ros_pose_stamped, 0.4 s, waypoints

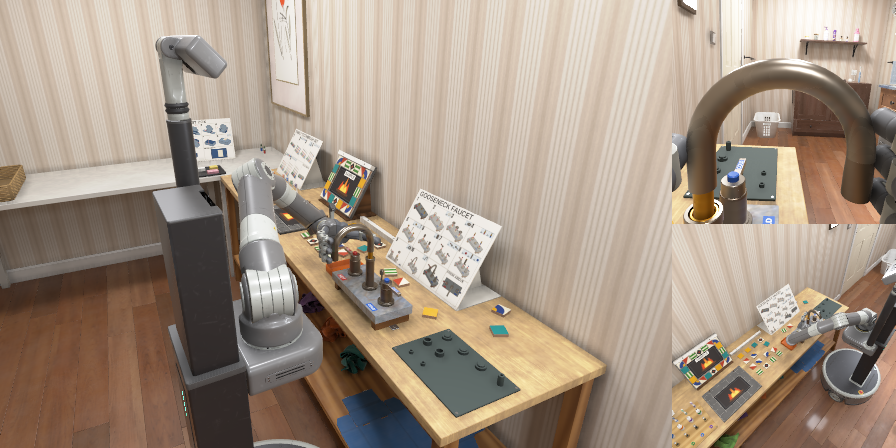R 403 220 220, -5 -99 11, -100 5 0, 140, tips 0 -84 176, 30 72 179, 0 79 179, -30 80 178. Base. Camera -223 -885 822, 43 82 -39, 88 -47 -1
pose: {position: {x: 0.4029, y: 0.2197, z: 0.2199}, orientation: {x: 0.460, y: -0.485, z: 0.511, w: 0.540}}
gripper: {position: 0.1396}
thumb: {thumb_x: 0.0000, thumb_y: -0.0838, thumb_z: 0.1763}
index: {index_x: 0.0303, index_y: 0.0725, index_z: 0.1786}
middle: {middle_x: 0.0000, middle_y: 0.0792, middle_z: 0.1792}
ring: {ring_x: -0.0303, ring_y: 0.0796, ring_z: 0.1779}
base: {forward: 0.0000, left: 0.0000, turn_left: 0.000}

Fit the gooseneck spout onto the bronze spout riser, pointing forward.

pose: {position: {x: 0.4027, y: 0.2196, z: 0.1964}, orientation: {x: 0.460, y: -0.485, z: 0.512, w: 0.540}}
gripper: {position: 0.1247}
thumb: {thumb_x: 0.0000, thumb_y: -0.0546, thumb_z: 0.1805}
index: {index_x: 0.0303, index_y: 0.0567, index_z: 0.1803}
middle: {middle_x: 0.0000, middle_y: 0.0650, middle_z: 0.1820}
ring: {ring_x: -0.0303, ring_y: 0.0597, ring_z: 0.1816}
base: {forward: -0.0001, left: 0.0000, turn_left: 0.000}
